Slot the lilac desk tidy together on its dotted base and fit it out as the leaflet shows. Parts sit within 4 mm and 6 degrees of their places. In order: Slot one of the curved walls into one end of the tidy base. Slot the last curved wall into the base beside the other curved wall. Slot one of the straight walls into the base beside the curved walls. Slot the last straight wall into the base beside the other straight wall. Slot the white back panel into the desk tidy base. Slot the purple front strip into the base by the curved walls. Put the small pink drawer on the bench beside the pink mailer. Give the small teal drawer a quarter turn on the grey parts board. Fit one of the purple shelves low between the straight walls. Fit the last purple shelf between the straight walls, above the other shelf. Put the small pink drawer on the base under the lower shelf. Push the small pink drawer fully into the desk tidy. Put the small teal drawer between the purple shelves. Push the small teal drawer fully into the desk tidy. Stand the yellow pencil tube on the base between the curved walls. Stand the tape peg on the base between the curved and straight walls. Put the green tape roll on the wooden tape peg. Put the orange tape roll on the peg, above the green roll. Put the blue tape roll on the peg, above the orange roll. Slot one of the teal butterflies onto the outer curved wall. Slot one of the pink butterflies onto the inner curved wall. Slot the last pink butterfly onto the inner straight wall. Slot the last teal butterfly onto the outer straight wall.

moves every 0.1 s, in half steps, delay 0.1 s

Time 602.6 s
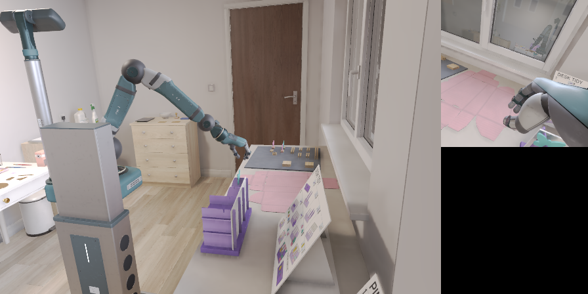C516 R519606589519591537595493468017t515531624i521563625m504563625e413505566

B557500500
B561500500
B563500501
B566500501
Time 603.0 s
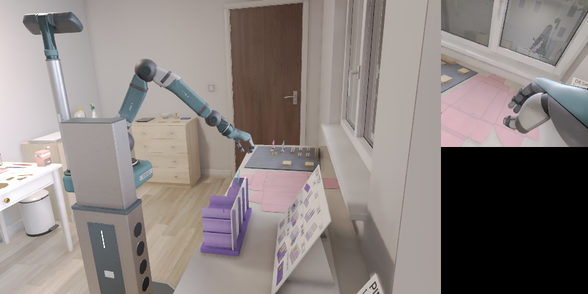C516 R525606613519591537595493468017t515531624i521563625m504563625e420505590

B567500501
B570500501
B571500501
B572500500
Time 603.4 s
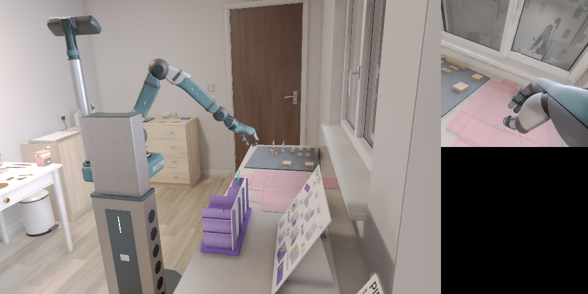C516 R533606642519591537595493469017t515531624i521563625m504563625e428505619

B573500500
B574500501
B575500501
B574500501
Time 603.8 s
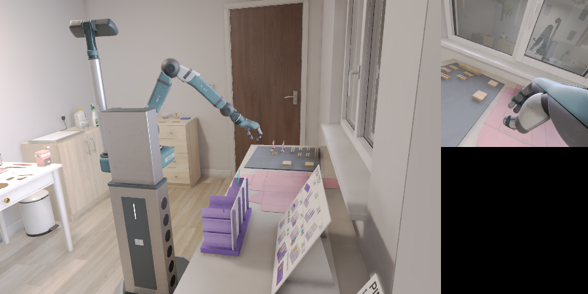C516 R542606673519591537595493469017t515531624i521563625m504563625e437505650

B573500501
B573500501
B573500500
B571500500
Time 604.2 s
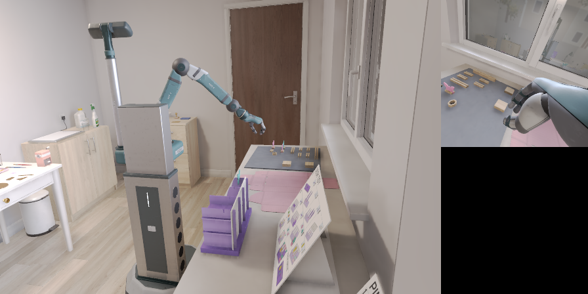C516 R551606705519591537595493469017t515531624i521563625m504563625e446505681

B570500501
B567500501
B565500501
B563500500
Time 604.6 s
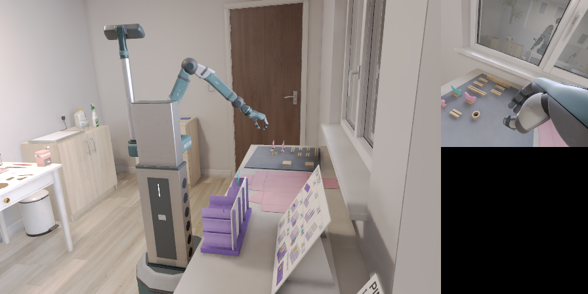C516 R559606735519591537595493469017t515531624i521563625m504563625e454505711

B559500500
B557500500
B554500501
B551500501
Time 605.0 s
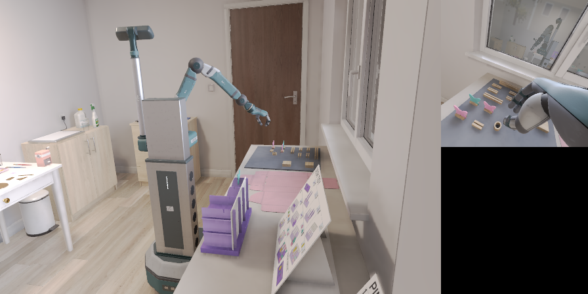C516 R566606761519591537595493469017t515531624i521563625m504563625e461505737

B547500501
B542500500
B538500500
B534500500
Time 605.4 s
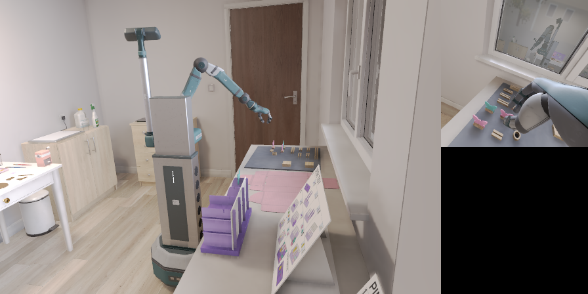C516 R571606781518591537595493470017t515531624i521563625m504563625e466505757

B530500500
B525500500
B521500500
B516500500
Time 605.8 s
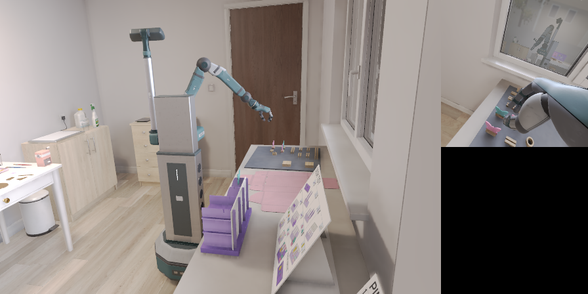C516 R575606795518591537595493470017t515531624i521563625m504563625e470505770

B511500500
B506500500
hold
hold
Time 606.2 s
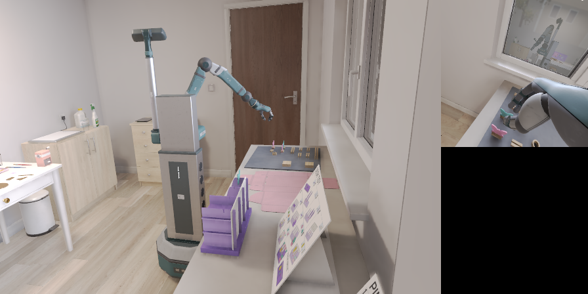C516 R576606800518591537595493470017t515531624i521563625m504563625e471505775

R508526499498498499500
R519554501497498500500
R529578501496496499500
R533592499494496498500
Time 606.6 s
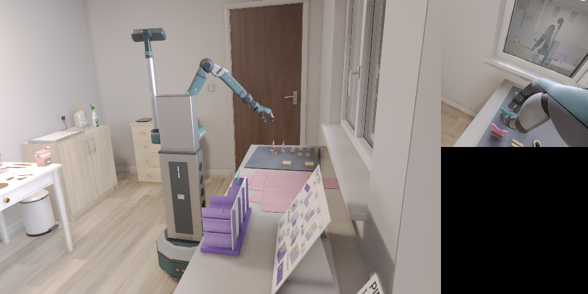C516 R578612800518591536595493471017t515531624i521563625m504563625e476508776

R533598499496496499500
R533598499494496501500
R528582498496496499500
R521560498497498498500
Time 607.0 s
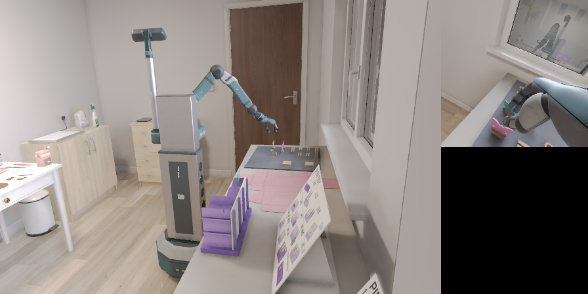C516 R585633799516593533596492474017t515531624i521563625m504563625e492520778

R508532499498498499500
hold
hold
hold
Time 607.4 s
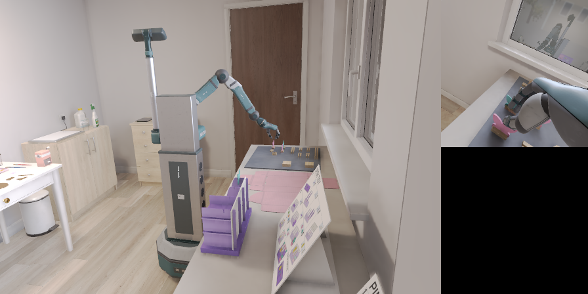C516 R588641799517593531597491476017t515531624i521563625m504563625e498526779

R501500498
R500512500
R500534500
R500548500
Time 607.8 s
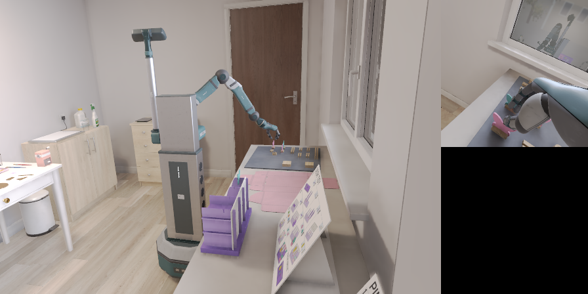C516 R588642799517593531597491476017t515531624i521563625m504563625e499526779

R500550500
R500538500500500500500
hold
hold
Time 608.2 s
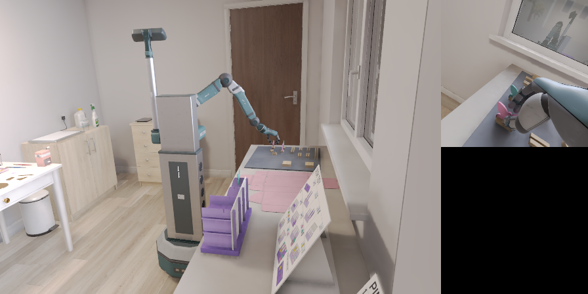C516 R588652799516594531597491476017t515531624i521563625m504563625e504533780

hold
Rt500505500i500495500m500495500
hold
Rt500505500i500495500m500495500
Rt500505500i500495500m500495500
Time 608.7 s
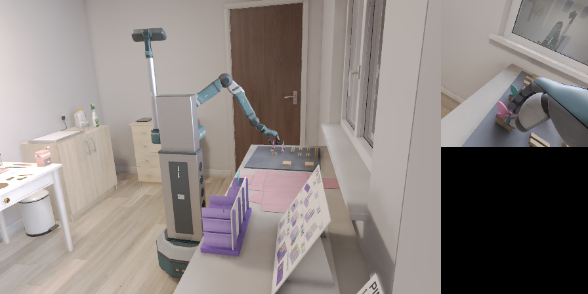C516 R588652799516594531597491476010t515534624i521559625m504559625e504533780

Rt500504500i500495500m500495500
Rt500504500i500495500m500495500
Ri500495500m500495500
Rt501504498i500497498m500499499
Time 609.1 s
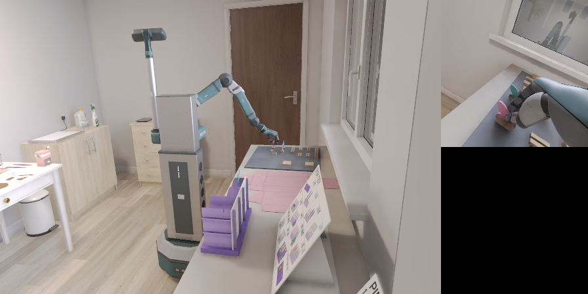C516 R588652799516593531597491476001t515538625i521554626m504554625e504533780

Rt501509496i500495497m501499498
R500502500t501513495i500494496m501498498
Rt501511496
hold
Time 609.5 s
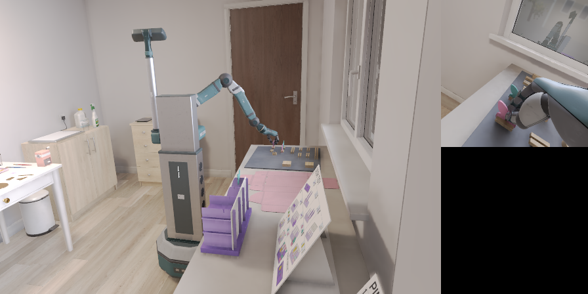C516 R588652799516594531597491476000t515540624i521553625m504553625e504533780

hold
R500480500
R502456501
R503436502
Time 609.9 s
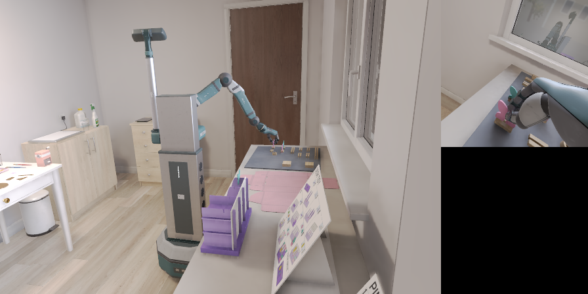C516 R588649799517593531597491475000t515540624i522553625m504553625e503532779

R507424505500500503500
R511410505
R513398506
R511394505
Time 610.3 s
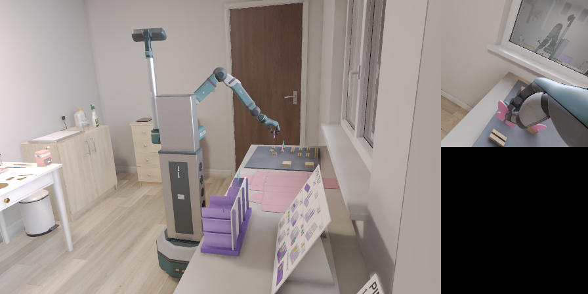C516 R590631800516594532597492475000t515540624i522553625m504553625e495523778

R511394505
R513396506
R513398506499500502500
R511416505
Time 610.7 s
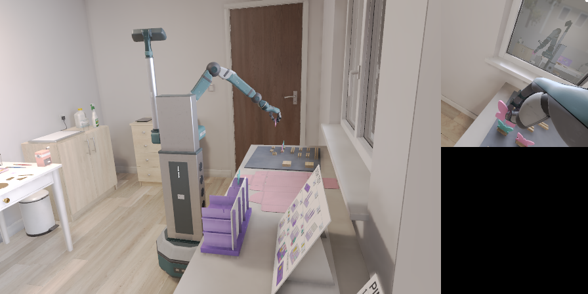C516 R593608801515594532597492476000t515540624i522553625m504553625e485514777

R508438503499500502500
R503468502
R502488501500500500500
hold
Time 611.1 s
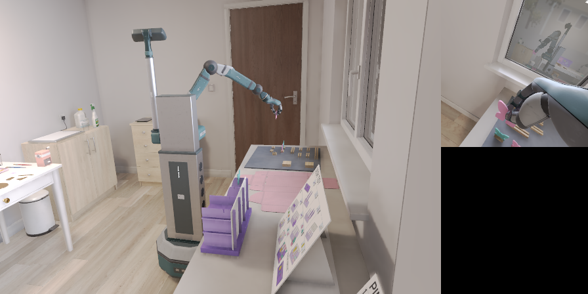C516 R594597802514594532597493476000t515540624i522553625m504553625e480510776

hold
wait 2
R499502502
hold
hold
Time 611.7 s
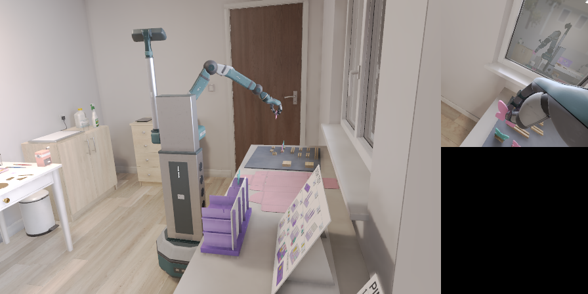C516 R594597802514594532597493476000t515540624i522553625m504553625e480510777

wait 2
B496500500
B491500500
B487500500
B482500499
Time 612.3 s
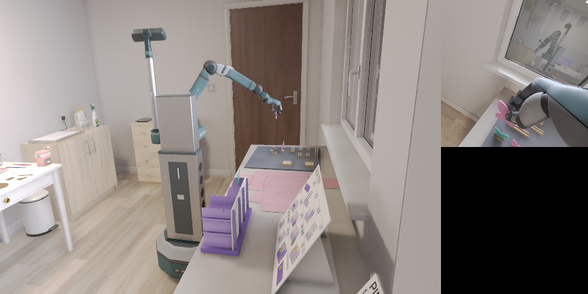C516 R593597800514594532597493476000t515540624i522553625m504553625e480510775

B478500499
B473500498
Rt502510497m500496498 B469500498
R500500500 B465500498
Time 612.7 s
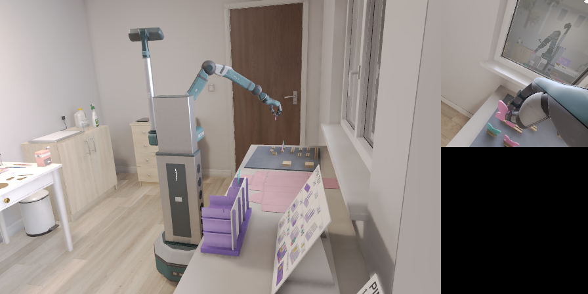C516 R591597791514594532597493476000t515540624i522553625m504553625e477510766

B461500498
B457500498
B453500498
B450500498
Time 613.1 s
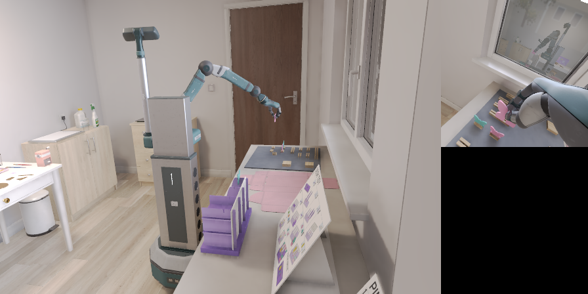C516 R587597773515594532597493475000t516540624i522553625m504553625e473510749

B447500497
B444500497
B440500497
B437500497
